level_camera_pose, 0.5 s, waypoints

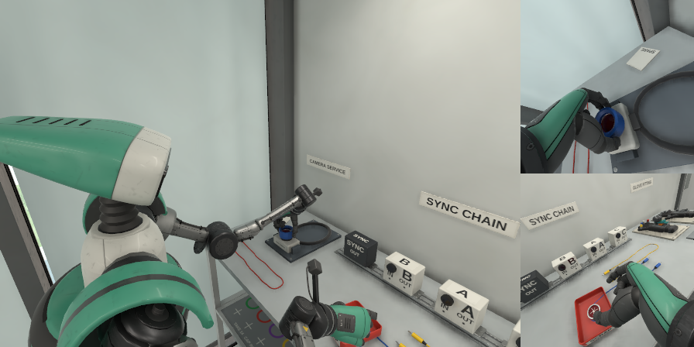R 204 580 538, 26 64 72, 94 -1 -33, 42, tips 15 8 124, 15 85 126, 7 44 74, -10 40 66, -22 39 59. L 78 634 997, 0 100 0, 69 0 -72, 57, tips 15 -9 124, 24 -81 126, 6 -81 126, -9 -40 66, -21 -39 59. Base. Camera 714, -2 36 93, 100 4 0
R551645385526564572594499467042t500500500i500500500m500500500r500500500l500500500 L520658499500600500569500428057t500500500i500500500m500500500r500500500l500500500 B500500500

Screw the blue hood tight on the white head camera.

Rt501500500r500500499l500500499 L520659499501600500508500400035t502462492i499517497m499519495r500500496l500500497
